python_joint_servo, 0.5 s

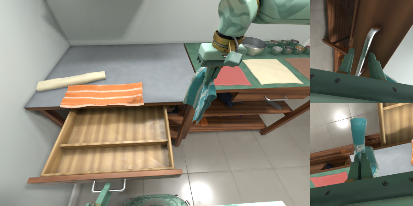R joints 128 44 -110 107 -103 101 -152, 488 -204 990, -1 0 -100, 0 100 0, 3. L joints 16 52 -106 123 -42 -100 53, 215 174 695, 87 -18 -46, 47 0 88, 32. Torso joints 246. Base. Head -3 52. Camera 181 -4 1273, 61 -3 -79, -5 -100 0
right.servo_j([2.229, 0.760, -1.914, 1.866, -1.803, 1.759, -2.650])
right.gripper.move(0.003)
left.servo_j([0.273, 0.899, -1.858, 2.142, -0.740, -1.743, 0.924])
left.gripper.move(0.032)
torso.move(0.246)
base.move(0.000, 0.000, 0.000)
head.move(-0.053, 0.908)

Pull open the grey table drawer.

right.servo_j([2.227, 0.759, -1.914, 1.865, -1.804, 1.758, -2.650])
right.gripper.move(0.000)
left.servo_j([0.201, 0.959, -1.902, 2.206, -0.821, -1.806, 0.940])
head.move(-0.052, 0.907)
